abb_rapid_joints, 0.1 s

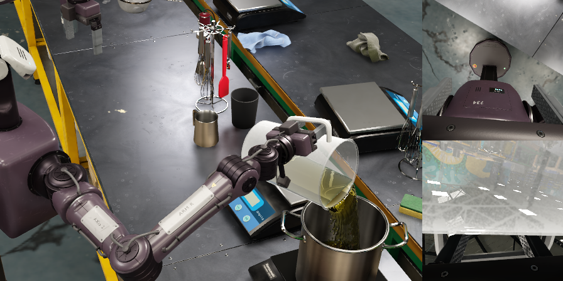R joints 96 101 -70 94 -25 11 72, 573 -569 501, 100 8 -1, -8 94 -32, 65. L joints 169 11 -123 73 39 115 -88, 309 -6 608, 0 0 -100, 0 -100 0, 110. Torso joints 782. Camera -569 -1338 1429, 58 57 -59, 71 -71 2
T_ROB_R: MoveAbsJ [95.6,100.7,-70.4,94.3,-25.2,11.4,71.9], vmax, fine, tool0;
T_ROB_R: g_MoveTo 65.5;
T_ROB_L: MoveAbsJ [169.1,11.5,-122.8,73.5,38.5,115.1,-87.6], vmax, fine, tool0;
T_ROB_L: g_MoveTo 110.0;
Set_torso [782.1];

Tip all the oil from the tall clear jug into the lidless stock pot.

T_ROB_R: MoveAbsJ [95.8,100.1,-70.0,92.3,-25.8,12.6,73.9], vmax, fine, tool0;
T_ROB_R: g_MoveTo 70.2;
T_ROB_L: MoveAbsJ [169.2,11.6,-122.8,73.6,38.6,115.1,-87.5], vmax, fine, tool0;
